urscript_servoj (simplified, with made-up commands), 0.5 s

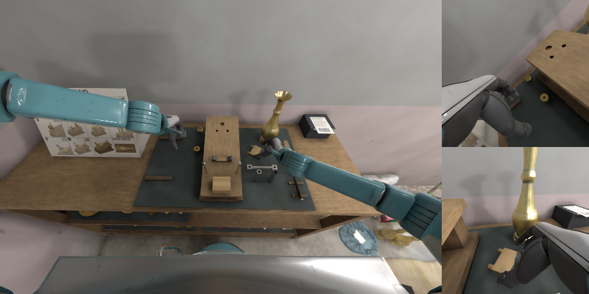R joints 40 47 -67 105 3 -49 122, 530 -178 45, 34 55 -77, 85 -53 0, 47, tips 15 4 124, 15 89 126, 6 43 74. L joints 110 39 -124 116 47 -59 95, 498 166 153, 0 0 -100, -100 1 0, 60, tips 15 -9 124, 24 -84 125, 6 -84 125. Torso joints 350. Base. Head 0 52. Camera 129 0 579, 61 0 -79, 0 -100 0
right: servoj([0.6995, 0.8258, -1.1672, 1.8321, 0.0452, -0.8499, 2.1266])
right: rq_move(131)
right: set_thumb([0.015, 0.004, 0.124])
right: set_index([0.015, 0.089, 0.126])
right: set_middle([0.006, 0.043, 0.074])
left: servoj([1.9136, 0.6851, -2.1649, 2.0315, 0.8180, -1.0277, 1.6498])
left: rq_move(96)
left: set_thumb([0.015, -0.009, 0.124])
left: set_index([0.024, -0.084, 0.125])
left: set_middle([0.006, -0.084, 0.125])
set_torso([0.350])
set_base([0.000, 0.000, 0.0000])
set_head([-0.0008, 0.9092])

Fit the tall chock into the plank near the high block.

right: servoj([0.6590, 0.7959, -1.1591, 1.7635, -0.0075, -0.7931, 2.1488])
right: rq_move(148)
right: set_thumb([0.015, 0.009, 0.124])
right: set_index([0.015, 0.086, 0.126])
right: set_middle([0.006, 0.043, 0.073])
left: servoj([1.9134, 0.6844, -2.1648, 2.0300, 0.8191, -1.0271, 1.6488])
left: rq_move(97)
left: set_index([0.024, -0.085, 0.125])
set_base([0.000, 0.000, -0.0001])
